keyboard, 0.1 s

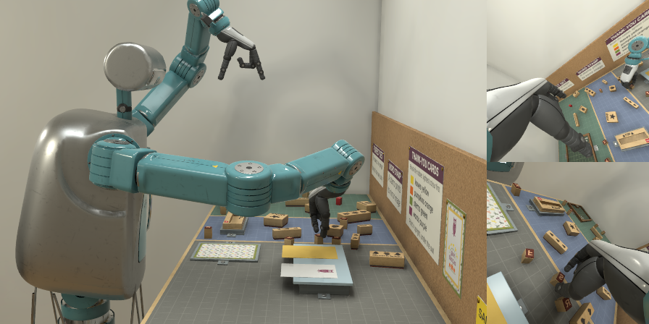R 190 383 1316, 0 100 0, -25 0 97, 16, tips 15 25 124, 15 69 125, 6 43 75. L -4 0 1536, 0 100 0, -99 0 -17, 72, tips 15 12 123, 16 -106 124, 6 -43 74. Base. Camera 1276, 0 16 99, 100 0 0

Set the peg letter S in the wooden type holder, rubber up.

R> f5 x5 L> x1
